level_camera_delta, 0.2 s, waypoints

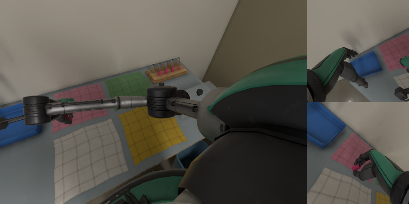R -338 463 266, 1 100 1, -43 0 90, 13, tips 15 32 125, 24 62 126, 7 59 125, -10 41 59, -22 41 53. L -497 211 203, 0 100 0, 58 0 -81, 96, tips 15 12 123, 21 -106 124, 4 -106 125, -13 -107 122, -28 -104 102. Base. Head -36 49. Camera 535, 3 78 62, 100 -4 0

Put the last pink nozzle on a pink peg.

R536498523500509500487t501510497i499494498m500497498r499501499l500500499 L500500500 B500500500
